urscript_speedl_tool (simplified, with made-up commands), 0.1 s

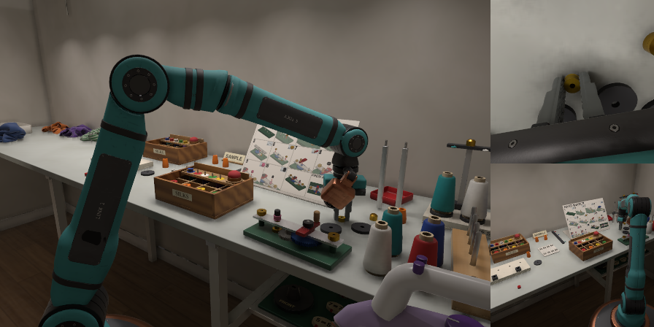R 278 402 882, 0 100 0, 99 0 -12, 19. Base. Camera 1220, 0 26 96, 100 1 0

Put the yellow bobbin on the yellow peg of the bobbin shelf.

speedl(in_tool([0.031, -0.083, -0.188, 0.01, 0.00, -0.22]), a=5)
rq_move(255)
set_base([0.000, 0.000, 0.00])
